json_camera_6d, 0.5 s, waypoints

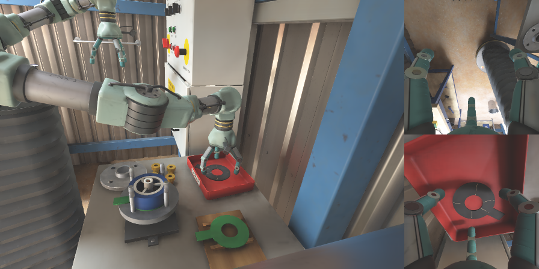R 61 111 758, -5 90 44, -90 -23 37, 110, tips 0 -62 146, 55 32 147, -55 31 146. L -379 -312 909, -5 90 43, 71 34 -62, 142, tips 0 82 147, 71 -41 147, -71 -41 147. Base. Camera 462, 5 -90 -43
{"right": {"position": [0.061, 0.111, 0.758], "rotation": [-0.436, 0.372, -0.820, -0.898, -0.234, 0.371], "gripper": 0.110, "thumb": [0.000, -0.062, 0.146], "index": [0.055, 0.032, 0.147], "middle": [-0.055, 0.031, 0.146]}, "left": {"position": [-0.379, -0.312, 0.909], "rotation": [0.707, -0.272, 0.653, 0.705, 0.340, -0.622], "gripper": 0.142, "thumb": [0.000, 0.082, 0.147], "index": [0.071, -0.041, 0.147], "middle": [-0.071, -0.041, 0.147]}, "base": [0.000, 0.000, 0.000]}

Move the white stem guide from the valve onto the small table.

{"right": {"position": [0.062, 0.087, 0.747], "rotation": [-0.428, 0.374, -0.823, -0.902, -0.230, 0.364], "gripper": 0.110, "thumb": [0.000, -0.062, 0.146], "index": [0.054, 0.031, 0.146], "middle": [-0.054, 0.031, 0.146]}, "left": {"position": [-0.379, -0.312, 0.909], "rotation": [0.708, -0.273, 0.652, 0.705, 0.338, -0.624], "gripper": 0.142, "thumb": [0.000, 0.082, 0.147], "index": [0.071, -0.041, 0.147], "middle": [-0.071, -0.041, 0.147]}, "base": [0.000, -0.001, 0.000]}
